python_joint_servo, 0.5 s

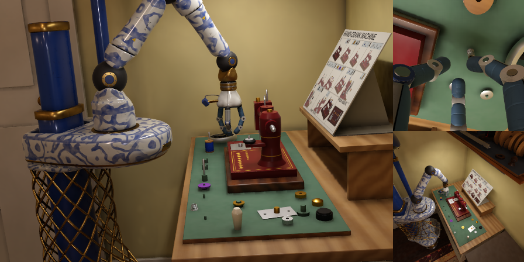R joints -33 32 11 116 -11 34 -50, 366 272 84, 0 -1 -100, -20 98 -1, 24, tips 0 -20 147, 17 10 147, -17 10 147. Torso joints 520. Base. Camera 952 -1275 482, -41 88 -23, 91 41 -7
arm.servo_j([-0.571, 0.556, 0.193, 2.024, -0.200, 0.588, -0.867])
arm.gripper.move(0.024)
arm.move_thumb(0.000, -0.020, 0.147)
arm.move_index(0.017, 0.010, 0.147)
arm.move_middle(-0.017, 0.010, 0.147)
torso.move(0.520)
base.move(0.000, 0.000, 0.000)

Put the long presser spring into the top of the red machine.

arm.servo_j([-0.631, 0.599, 0.178, 2.018, -0.187, 0.544, -0.769])
arm.move_middle(-0.018, 0.010, 0.147)
